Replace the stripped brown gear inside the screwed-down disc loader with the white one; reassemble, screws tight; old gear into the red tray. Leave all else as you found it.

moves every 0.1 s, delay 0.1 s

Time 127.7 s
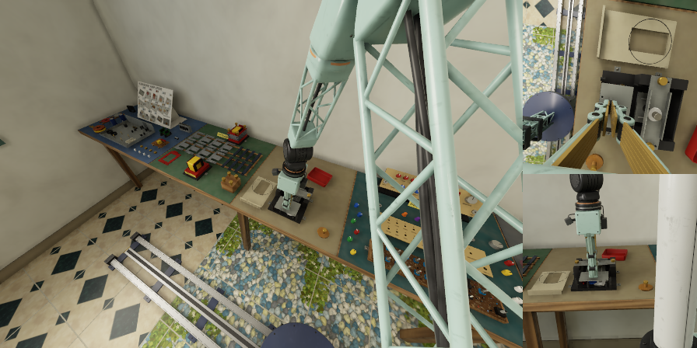C546 R532680367500600500547500588005e538485325

R500505500
R500504500
hold
R500500500
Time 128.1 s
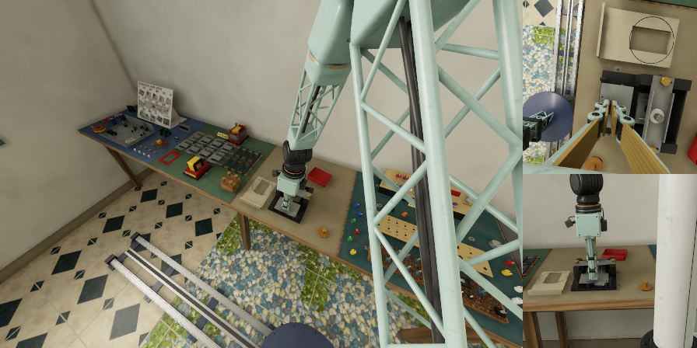C546 R532682368500600500547500588005e538487326

hold
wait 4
R500500500500500500520
hold
hold
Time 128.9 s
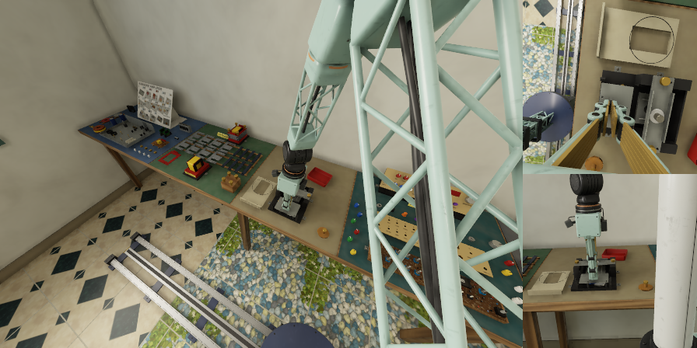C546 R532682367500600500547500588006e538487326

hold
hold
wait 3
R500494500
R500488500
